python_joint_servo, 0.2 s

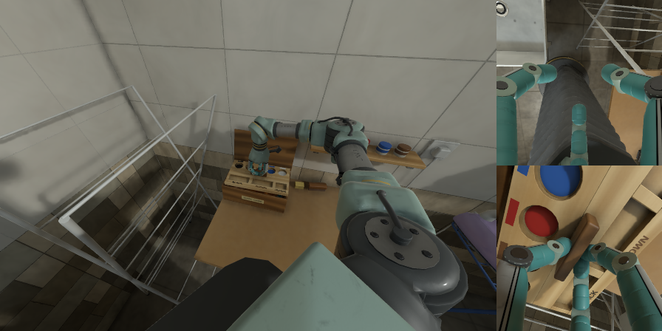R joints 78 60 -90 85 -125 95 49, 505 -439 162, 0 -3 -100, -61 79 -2, 6, tips 0 -17 146, 3 6 146, -7 7 142. L joints 147 65 -102 129 -103 123 2, 332 299 515, 26 0 -97, 91 -34 24, 55, tips 0 35 147, 30 -18 147, -31 -18 147. Torso joints 496. Base. Head -38 42. Camera 92 -52 718, 58 -46 -67, -61 -79 0
right.servo_j([1.355, 1.055, -1.569, 1.478, -2.185, 1.659, 0.848])
right.gripper.move(0.006)
right.move_thumb(0.000, -0.017, 0.146)
right.move_index(0.003, 0.006, 0.146)
right.move_middle(-0.007, 0.007, 0.142)
left.servo_j([2.560, 1.127, -1.776, 2.246, -1.795, 2.151, 0.033])
left.gripper.move(0.055)
left.move_thumb(0.000, 0.035, 0.147)
left.move_index(0.030, -0.018, 0.147)
left.move_middle(-0.031, -0.018, 0.147)
torso.move(0.496)
base.move(0.000, 0.000, 0.000)
head.move(-0.662, 0.735)

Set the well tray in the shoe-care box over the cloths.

right.servo_j([1.356, 1.045, -1.568, 1.469, -2.187, 1.660, 0.848])
right.gripper.move(0.019)
right.move_thumb(-0.002, 0.013, 0.127)
right.move_index(-0.012, -0.020, 0.128)
right.move_middle(0.015, -0.008, 0.125)
left.servo_j([2.561, 1.128, -1.775, 2.247, -1.794, 2.151, 0.033])
